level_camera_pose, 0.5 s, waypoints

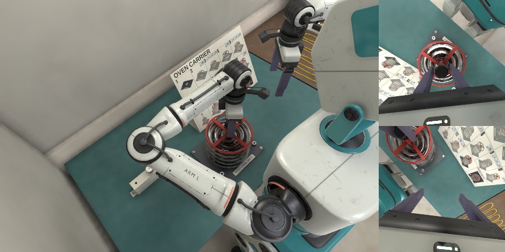R 265 632 603, 0 100 0, 5 0 100, 116. L 88 704 454, 0 100 0, -5 0 -100, 52. Base. Camera 895, -7 83 55, 100 8 0
R566658401500600500505500600116 L522676364500600500495500400052 B500500500

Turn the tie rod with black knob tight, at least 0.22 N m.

L522676364500600500587500450052
